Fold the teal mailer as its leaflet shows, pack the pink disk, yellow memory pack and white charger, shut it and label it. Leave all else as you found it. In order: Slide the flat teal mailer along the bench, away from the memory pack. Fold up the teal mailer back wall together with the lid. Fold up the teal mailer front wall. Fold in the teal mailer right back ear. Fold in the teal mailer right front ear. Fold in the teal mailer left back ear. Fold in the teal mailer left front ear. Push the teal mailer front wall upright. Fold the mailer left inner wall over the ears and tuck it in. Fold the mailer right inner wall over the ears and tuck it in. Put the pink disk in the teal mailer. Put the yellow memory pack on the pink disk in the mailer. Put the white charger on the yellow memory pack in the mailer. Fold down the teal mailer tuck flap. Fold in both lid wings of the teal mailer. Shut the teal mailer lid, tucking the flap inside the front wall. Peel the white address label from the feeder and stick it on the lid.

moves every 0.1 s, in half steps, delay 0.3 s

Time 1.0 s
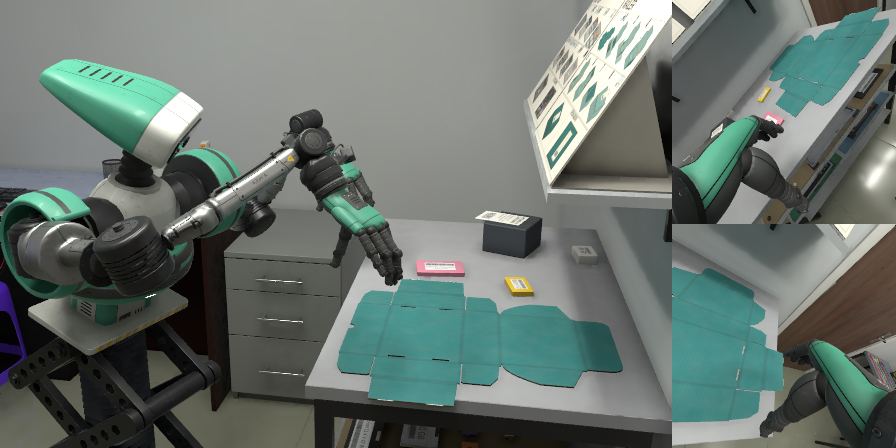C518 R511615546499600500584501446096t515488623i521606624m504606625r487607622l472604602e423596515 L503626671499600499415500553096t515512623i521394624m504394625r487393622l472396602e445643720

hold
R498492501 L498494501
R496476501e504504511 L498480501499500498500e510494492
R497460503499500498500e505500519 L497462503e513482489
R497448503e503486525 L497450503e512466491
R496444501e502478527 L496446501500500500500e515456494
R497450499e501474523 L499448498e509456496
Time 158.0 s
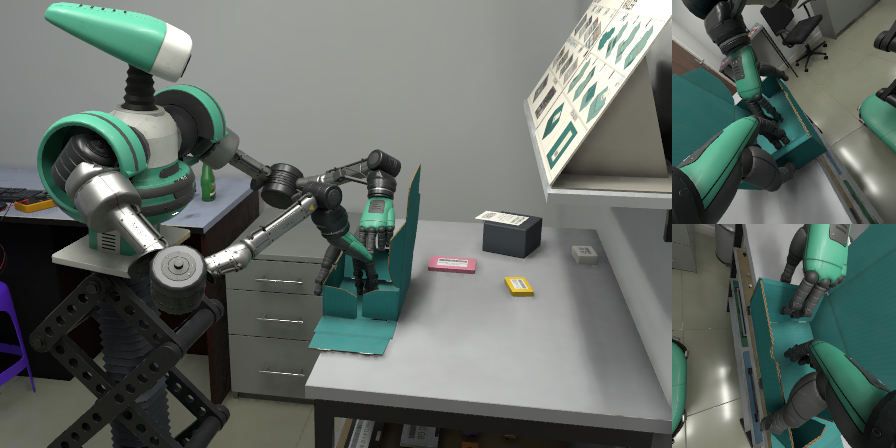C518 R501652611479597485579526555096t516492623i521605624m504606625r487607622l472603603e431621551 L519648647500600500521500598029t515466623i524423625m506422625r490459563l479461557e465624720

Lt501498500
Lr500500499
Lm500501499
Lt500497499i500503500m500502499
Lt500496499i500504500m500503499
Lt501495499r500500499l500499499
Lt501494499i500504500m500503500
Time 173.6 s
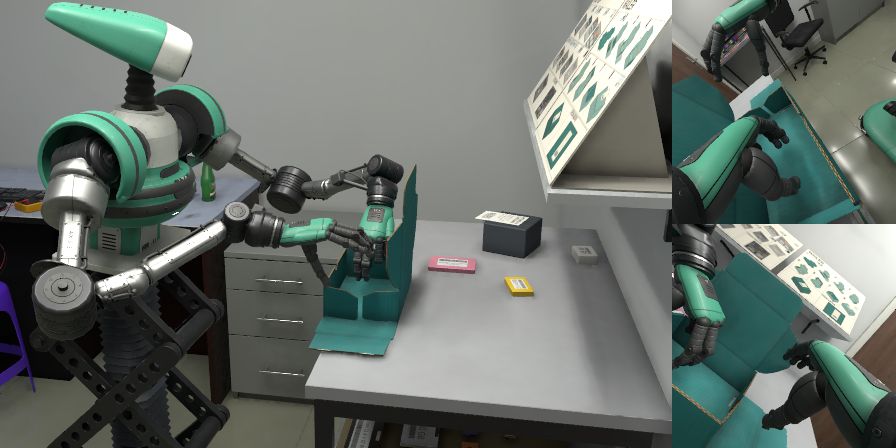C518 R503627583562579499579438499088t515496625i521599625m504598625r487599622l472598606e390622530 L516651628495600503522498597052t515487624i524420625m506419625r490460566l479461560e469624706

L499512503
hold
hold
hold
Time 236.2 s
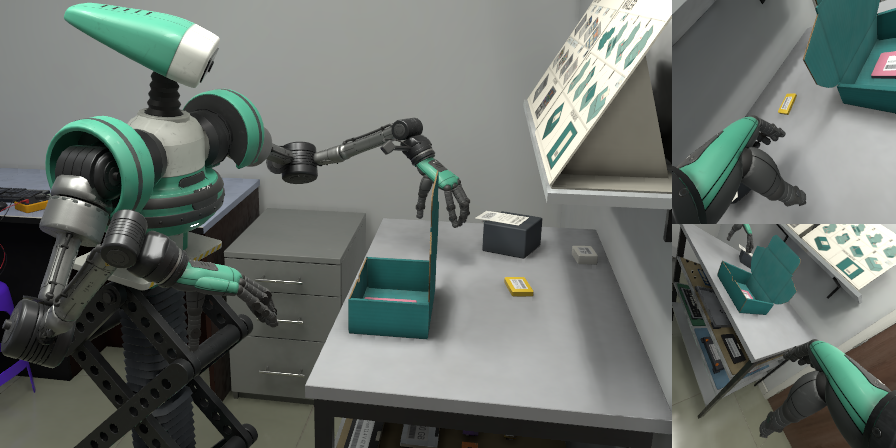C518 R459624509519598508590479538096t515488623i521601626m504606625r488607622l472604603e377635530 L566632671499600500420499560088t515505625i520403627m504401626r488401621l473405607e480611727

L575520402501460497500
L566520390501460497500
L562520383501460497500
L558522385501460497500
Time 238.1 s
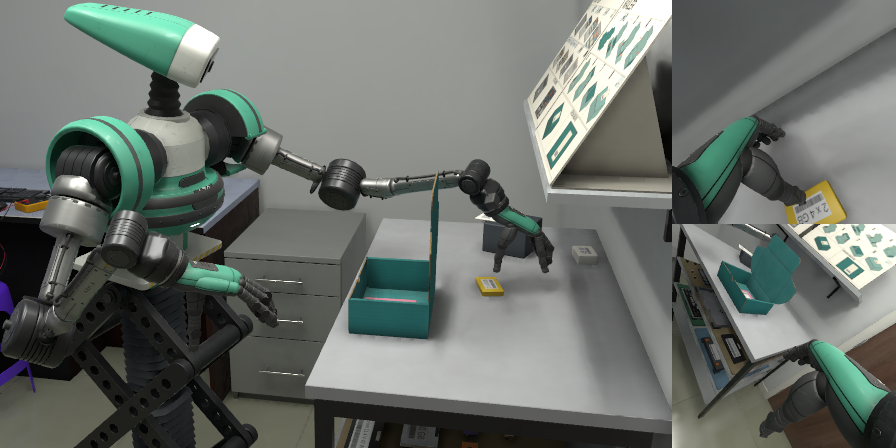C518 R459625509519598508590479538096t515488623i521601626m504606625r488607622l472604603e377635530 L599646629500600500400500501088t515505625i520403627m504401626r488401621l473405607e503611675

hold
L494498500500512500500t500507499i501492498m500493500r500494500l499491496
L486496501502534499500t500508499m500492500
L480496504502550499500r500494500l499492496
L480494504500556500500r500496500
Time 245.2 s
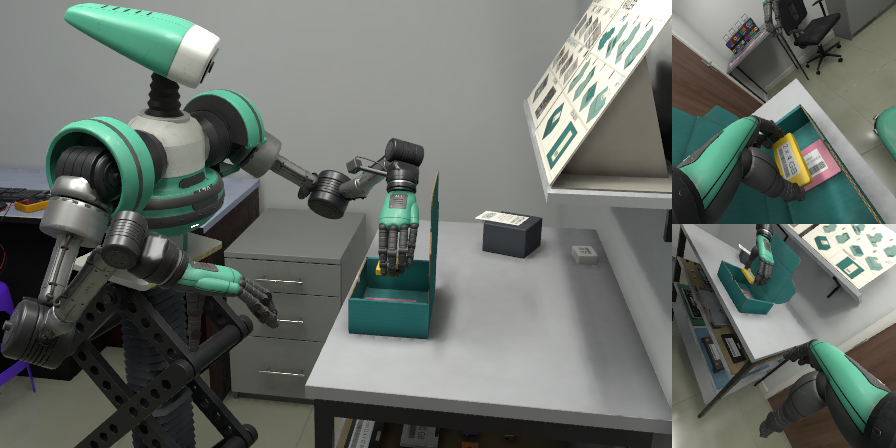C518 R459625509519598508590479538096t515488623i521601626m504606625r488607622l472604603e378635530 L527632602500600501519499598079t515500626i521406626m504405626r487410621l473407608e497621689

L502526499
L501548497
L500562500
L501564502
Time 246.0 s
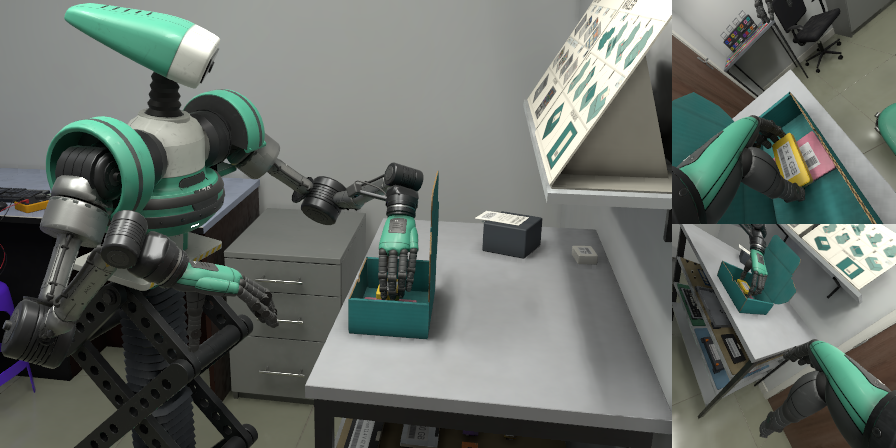C518 R459625509519598508590479538096t515488623i521601626m504606625r488607622l472604603e378635530 L527648602500600500519500598079t515500626i521406626m503406626r487410621l473407608e492627691

hold
L500502500
hold
hold
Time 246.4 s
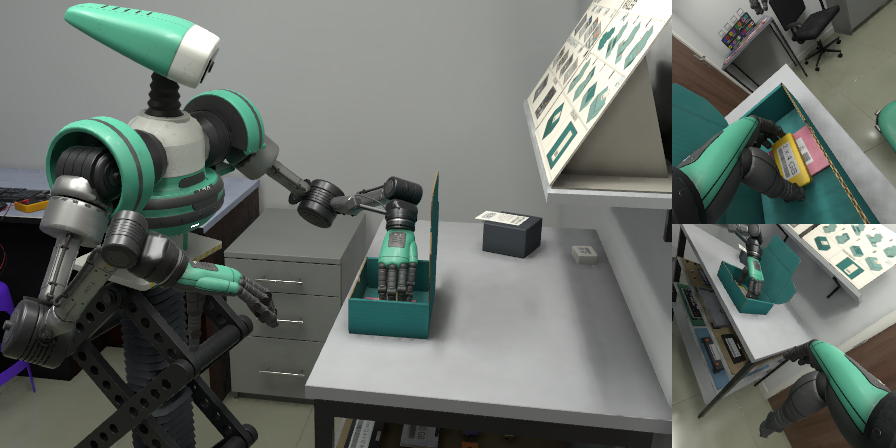C518 R459624509519598508590479538096t515488623i521601626m504606625r488607622l472604603e378635530 L527652602500600500519500598079t515501625i521406626m503406626r487410621l473407608e491628692

L500500500t499493501i500505501m500502500
L498498501t500499500i500500501m500500501
L498492501t500501500i500499500m500499500r500499500l500499500
L500486500t500502500i500499500m500498500r500498500l500498499
L501470502t500502500i500498499m500498499r500497500l500497499
L499452503t500502500i500497500m500497500r500496500l500496498
L497430510t500506499i500492499m500490500r500491500l500493497
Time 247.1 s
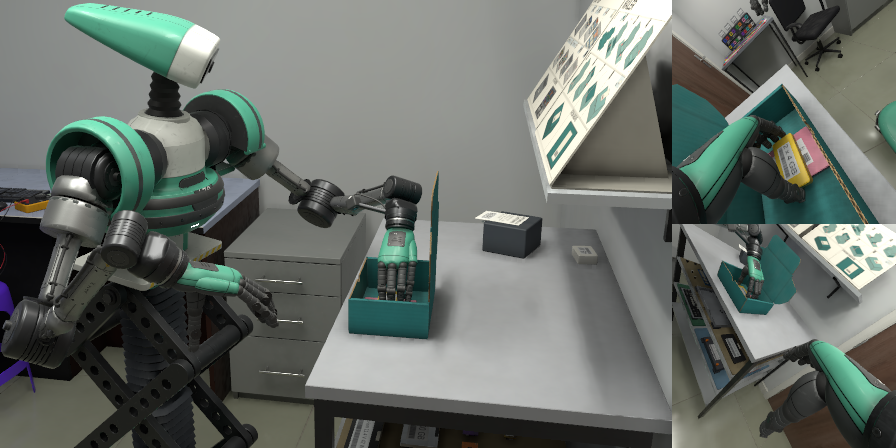C518 R459625509519598508590479538096t515488623i521601626m504606625r488607622l472604603e378635530 L527651602500600500519500598083t515503625i521405626m504404626r487409621l473407608e491628692

L495420521500496500500t500507498i500492498r500487500l500493497
L502430542497484499500t500506498l499493497
L510452563496470500500i500497499r500494500l499493497
L520472583495458498500r500498500
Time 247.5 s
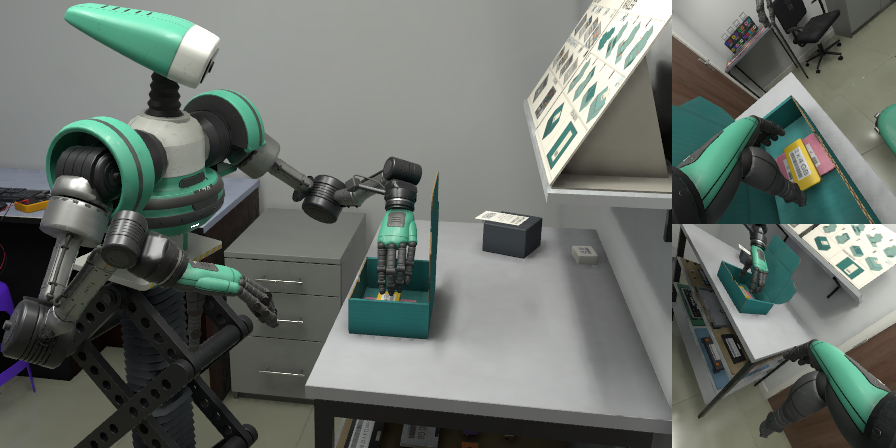C518 R459625509519598508590479538096t515488623i521601626m504606625r488607622l472604603e378635530 L526637604501600500517500598096t515508624i521398625m503396626r487400621l473402606e494624692

L525484596494450496500t500501500i500499500r500499500
L525490602494446496500t500501500e444492593
L525490602495446498500
L524490598494446496500
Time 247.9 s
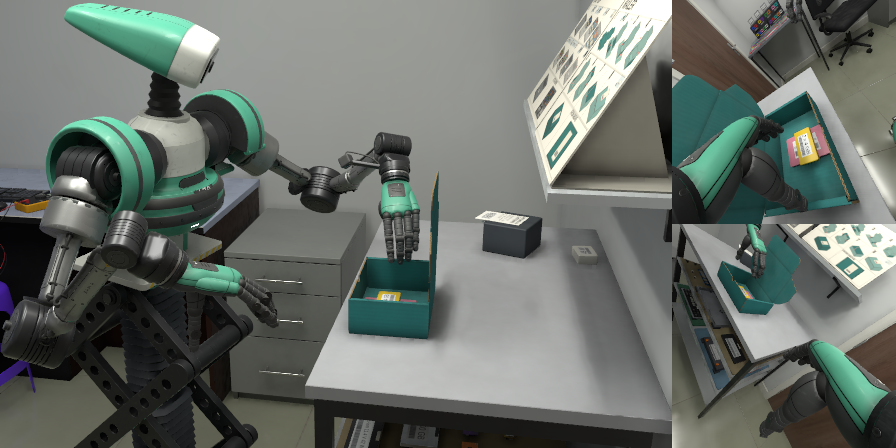C518 R459625509519598508590479538096t515488623i521601626m504606625r488607622l472604603e378635530 L530630621504600496488504599096t515512623i521394624m503394626r487394621l472397603e488622709

L524492598494446496500
L519492598494448496500e430506547
L517492597494448496500
L512494596494446496500
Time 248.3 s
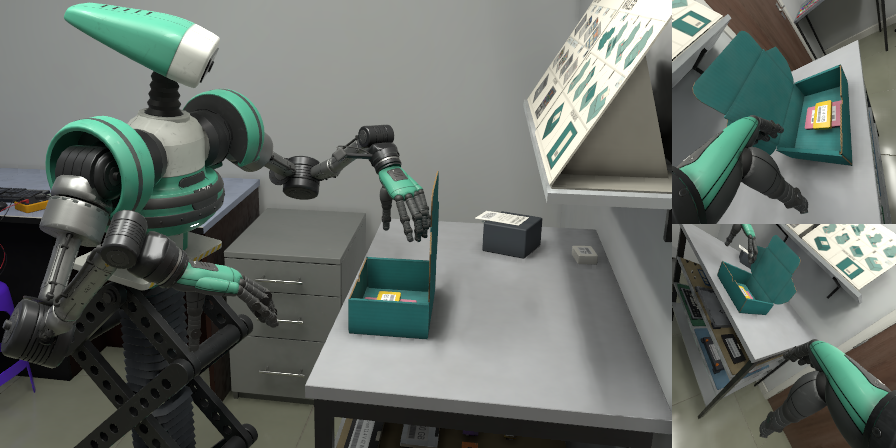C518 R459625509519598508590479538096t515488623i521601626m504606625r488607622l472604603e377635530 L536627643509599494449510586096t515512623i521394624m503394626r487393621l472397603e474619726

L510494597494444496500
L508494598495444498500
L508494596495444498500
L509494595494446496500
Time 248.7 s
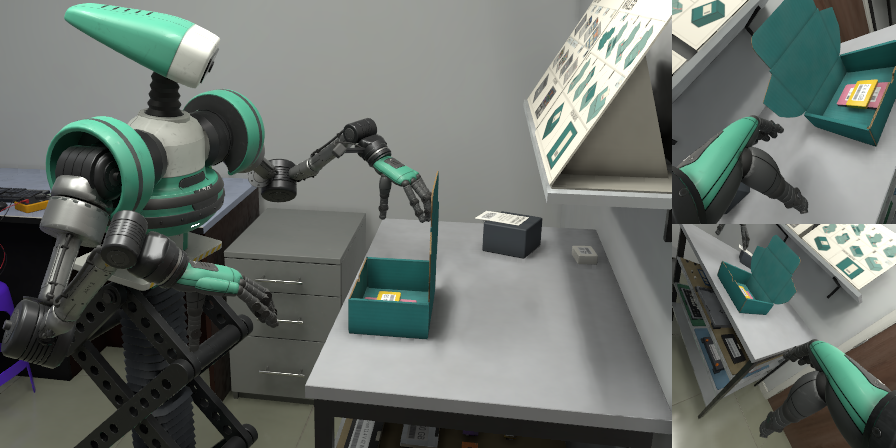C518 R459625509519598508590479538096t515488623i521601626m504606625r488607622l472604603e377635530 L539626664515599493421516558096t515512623i521394624m503394626r487393621l472397603e458625730

L507496590496450495500
L503498557497468499500
L502502521
hold
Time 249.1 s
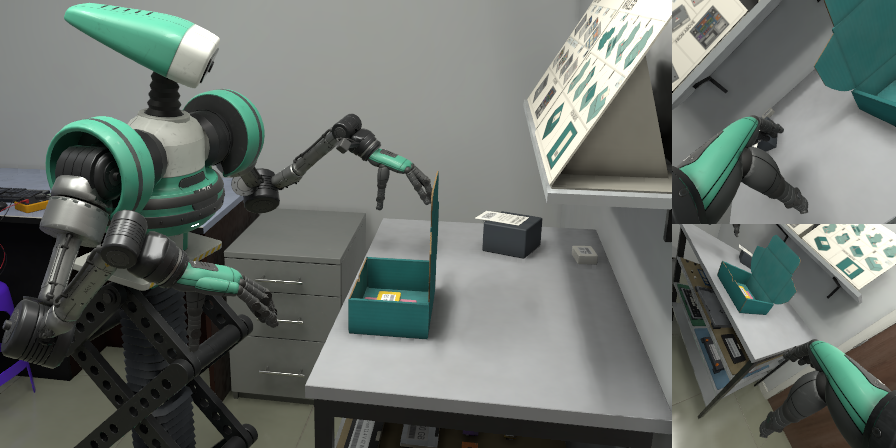C518 R459625509519598508590479538096t515488623i521601626m504606625r488607622l472604603e378635530 L540624684521598495405521523096t515512623i521394624m503394626r487393621l472397603e448631728

hold
hold
hold
B499502497
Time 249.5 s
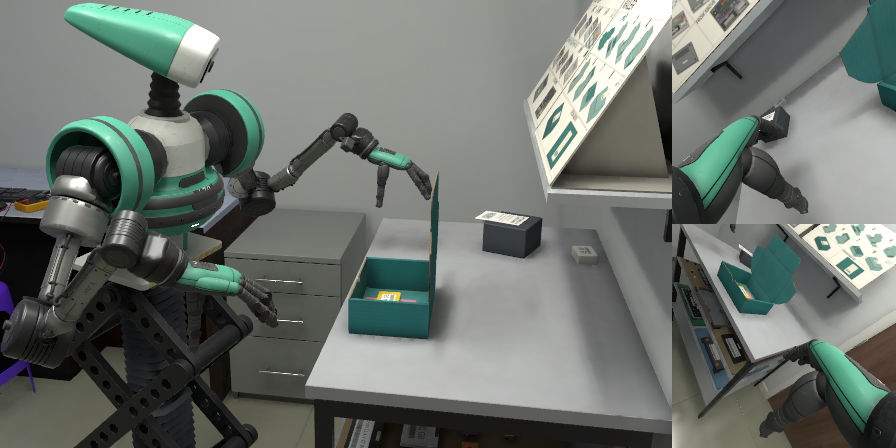C518 R459625509519598508590479538096t515488623i521601626m504606625r488607622l472604603e377635530 L540624687520598496404521518096t515512623i521394624m503394626r487393621l472397603e447631728

B497507489
L500500500500498500500 B493515477
L500500504 B490523464
B487530453
B485536445
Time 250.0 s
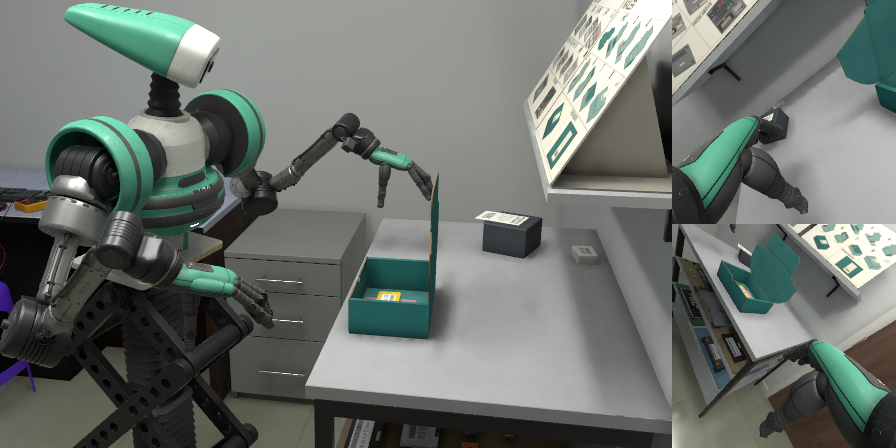C518 R455625510519598508591479535096t515488623i521601626m504606625r488607622l472604603e374635534 L542624684520598496404521520096t515512623i521394624m503394626r487393621l472397603e451631730

B484540438
B483543433
B483545431
B482545431
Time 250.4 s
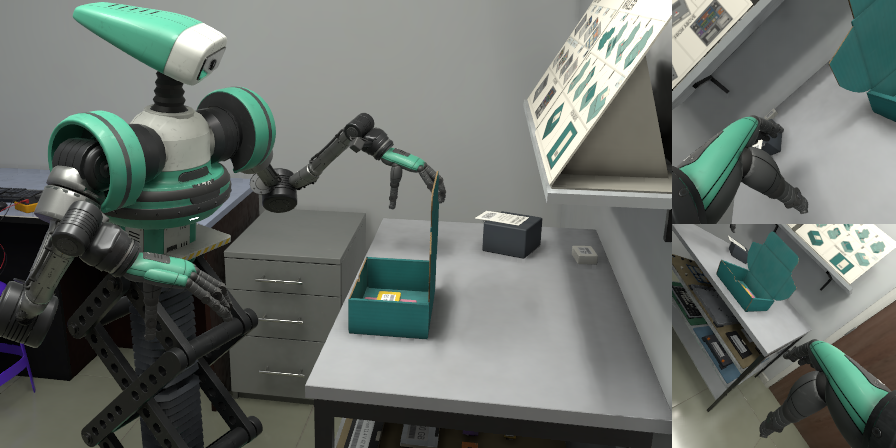C518 R435625520520598504596479520096t515488623i521601626m504606625r488607622l472604603e360635556 L550624679519598493409521535096t515512623i521394624m503394626r487393621l472397603e467631737

B483543434
B484539439
B486535446
B488529454
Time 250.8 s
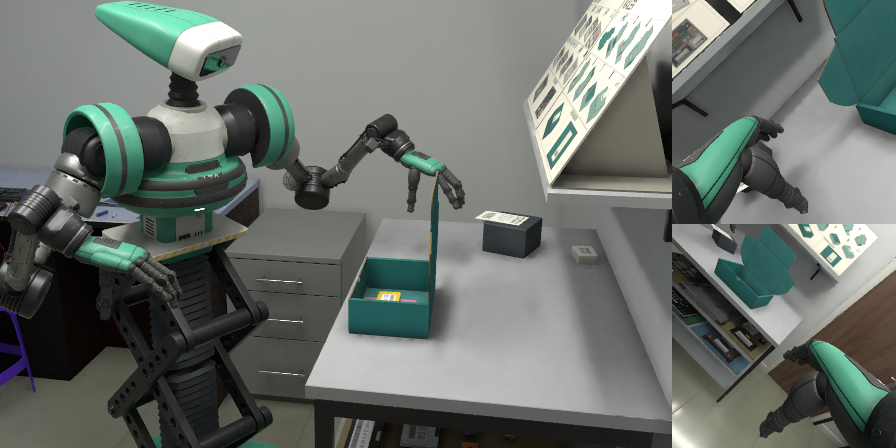C518 R417624535521598500598479503096t515488623i521601626m504606625r488607622l472604603e350635580 L558624670518598489417521551096t515512623i521394624m503394626r487393621l472397603e484631742

B491522465
B493514477
B497507489
hold
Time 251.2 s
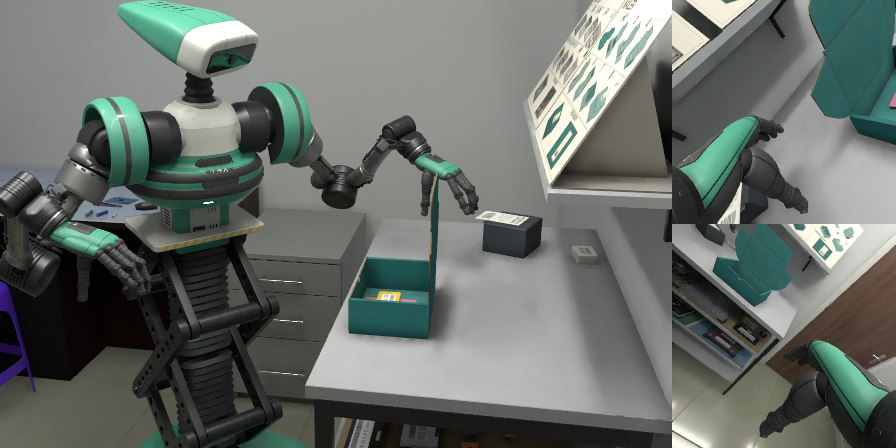C518 R403624550521598497597479487096t515488623i521601626m504606625r488607622l472604603e344635606 L564625661516598486426521563096t515512623i521394624m503394626r487393621l472397603e503631743

hold
hold
hold
hold
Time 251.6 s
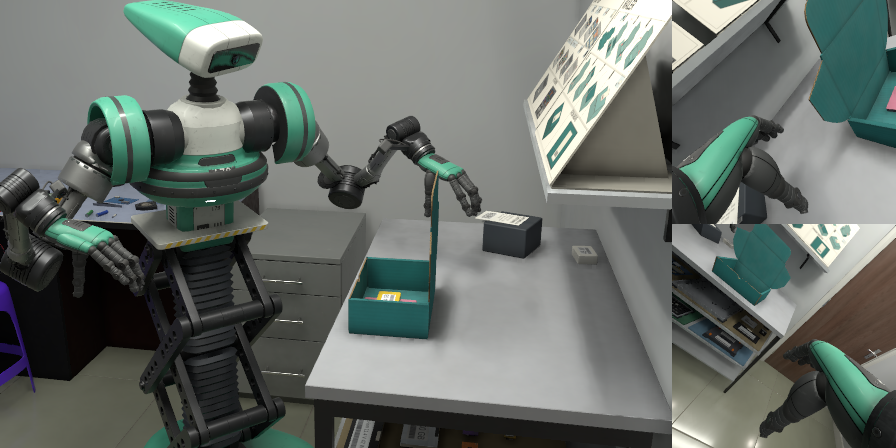C518 R401625552521598497597479485096t515488623i521601626m504606625r488607622l472604603e343635613 L564624659515598486427521566096t515512623i521394624m503394626r487393621l472397603e508631743

L551500514495486493500t500496501i500508501m501504499r500505500l500504502
L599500528490472487500t500490501i500513501m501510499r500511500l500508504
L619502535490466485500t500489501i500514501m500511500r500512500l500510505
L622502536490466485500t500488500i500511500m500513500r500512500l500505502
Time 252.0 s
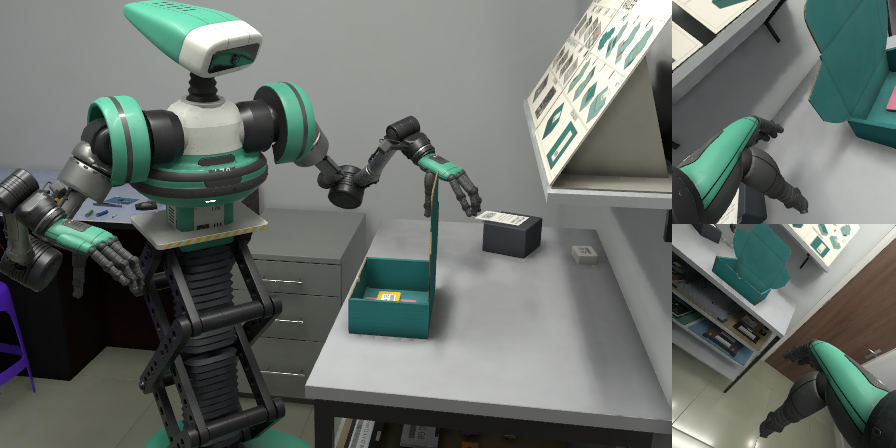C518 R401624553521598497597479485096t515488623i521601626m504606625r488607622l472604603e343635613 L565624659516598486427521565096t515512623i521394624m504394626r487393621l472397603e508631743

L621500534491466482500t500494500i500505500m500506500r500505500l500505502
L621502534491466482500t500495500i500503500m500505500r500505500l500503501e522498480
L621502534489466483500t500497500m500501500r500503500e525496475
L621502534489466483500t500492500i500504500m500502500r500503500e528496467
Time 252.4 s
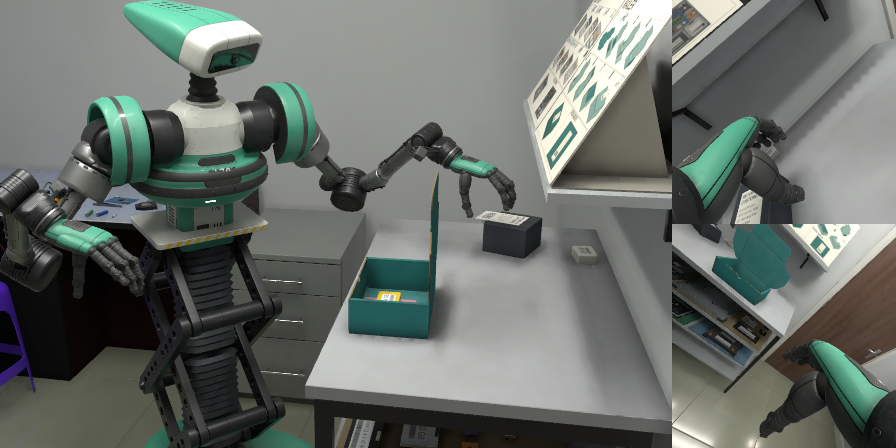C518 R401625552521598497597479485096t515488623i521601626m504606625r488607622l472604603e343635613 L591625666530594484416534543074t515499624i521411626m504408625r487408621l473408608e509632740

L618504531492466484500t500499500i500501500m500501500e532494462
L611510530494470490500t500493500i500504500m500503500
L595522518497476503500t500502500i500498500
L576538509501482519500
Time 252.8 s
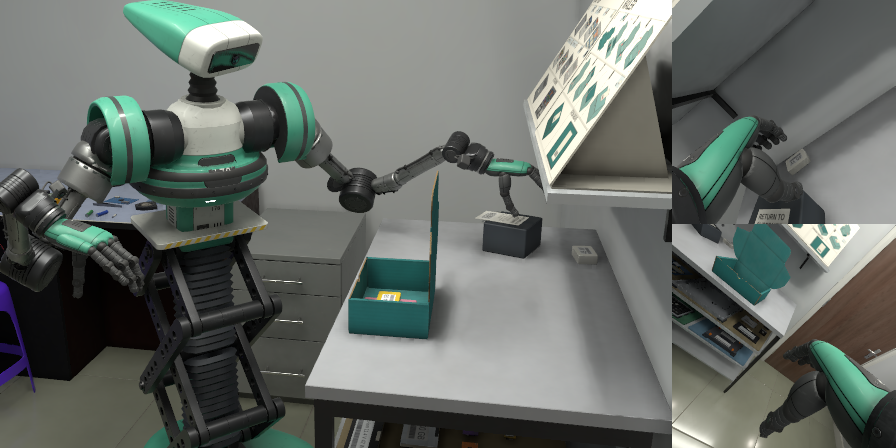C518 R401624552521598497597479485096t515488623i521601626m504606625r488607622l472604603e343635613 L617625674544589487413546519066t515493624i521414625m504410625r487411621l473412610e515631735

L556556500508490536500t500503500
L543566494509496546500
L538566494508498538500
L536556492504500522500
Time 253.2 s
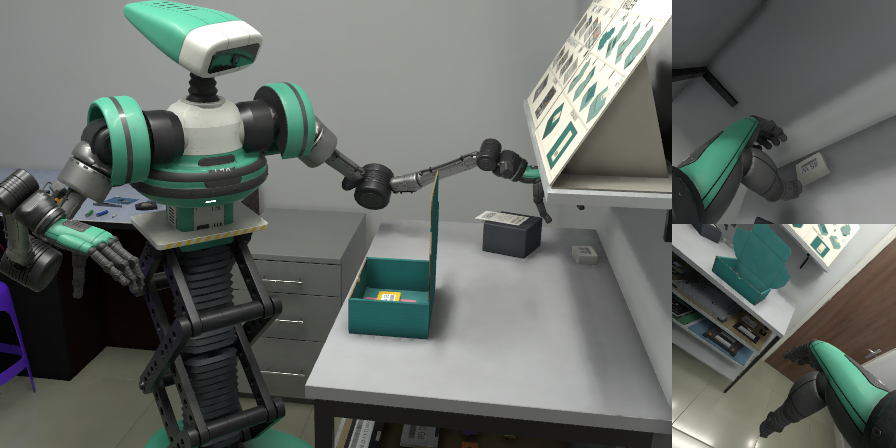C518 R401625552521598497597479485096t515488623i521601626m504606625r488607622l472604603e343635613 L637634677534594495406535505066t515493624i521413626m504413625r487412621l473412610e528624723

L521534494
L507510497501500502500
L500500500
hold
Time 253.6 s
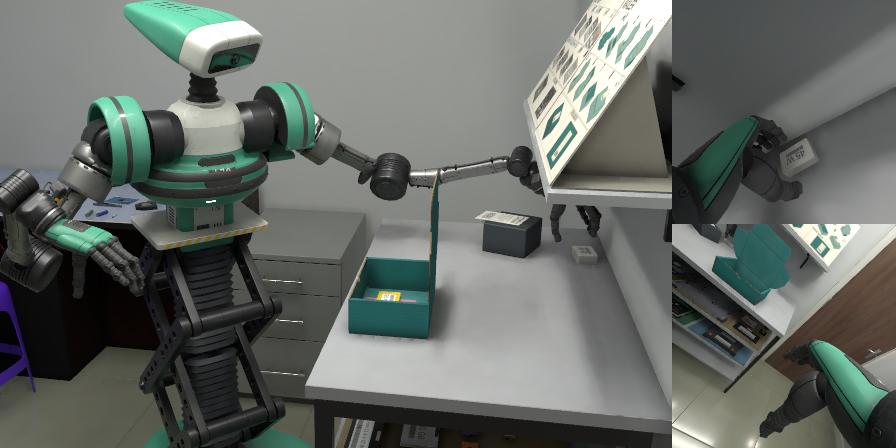C518 R401625552520598497597479485096t515488623i521601626m504606625r488607622l472604603e343635613 L643646676516599499401516506066t515493624i521413625m504413625r487412621l473412610e535616714

hold
hold
L500502500
hold
hold
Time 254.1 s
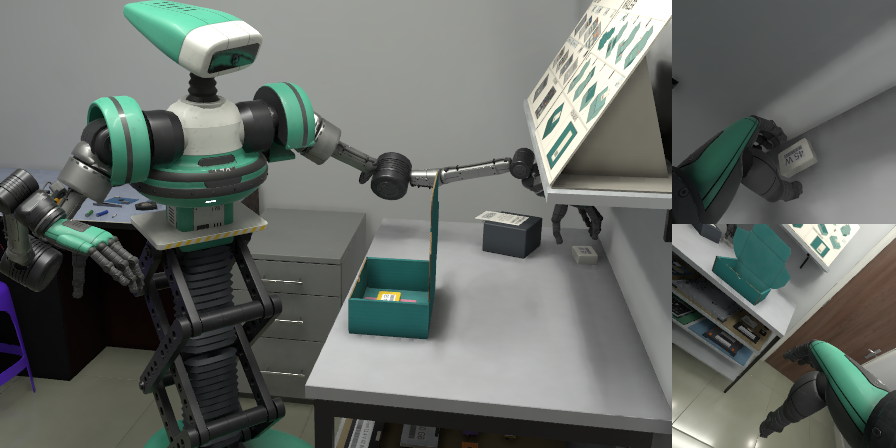C518 R401625552521598497597479485096t515488623i521601626m504606625r488607622l472604603e343635613 L643646676516599499401516506066t515493624i521413625m504413625r487412621l473412610e535616713

L502500499
hold
hold
L509514501500502500500
L520528503
